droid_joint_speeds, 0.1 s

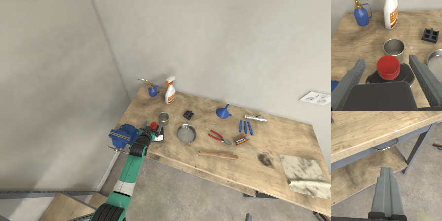R joints 52 -26 89 5 -13 -5, 173 -418 299, 48 -60 -64, -78 -63 0, 0. L joints -11 33 50 1 -27 -1, 609 84 438, 80 -16 -57, -19 -98 1, 80. Torso joints 547. Base. Camera 271 2 1106, 55 1 -83, 2 -100 0

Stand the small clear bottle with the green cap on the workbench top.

[0.02, -0.01, 0.00, 0.07, 0.00, -0.09, 1.00, -0.01, -0.63, 1.23, -0.03, -0.60, 0.04, 0.00, 0.000, 0.000, 0.000, 0.00]
